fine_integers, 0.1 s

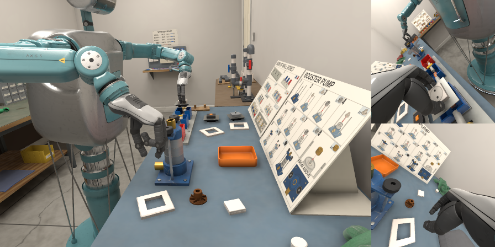R 422 -472 154, 0 1 -100, 97 -25 0, 10, tips 15 29 124, 16 64 125, 6 43 74. L 392 240 111, -1 0 -100, -2 100 0, 40, tips 15 -19 124, 21 -73 125, 4 -74 125. Base. Camera 580 -957 382, -14 94 -31, 99 13 -7
42200,-47216,15358,-24798,-19195,-91,1041,1510,2855,12449,1559,6443,12519,607,4349,7423,39164,23975,11138,320,-31290,-44,3968,1518,-1898,12421,2125,-7330,12516,415,-7403,12488,0,0,0

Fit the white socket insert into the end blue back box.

42180,-47219,15372,-24800,-19196,-96,1022,1529,2863,12451,1536,6499,12596,568,4360,7420,39172,23977,10338,-21,-31339,-51,2515,1713,-3924,12007,2085,-5994,12233,424,-6684,12311,23,-15,0
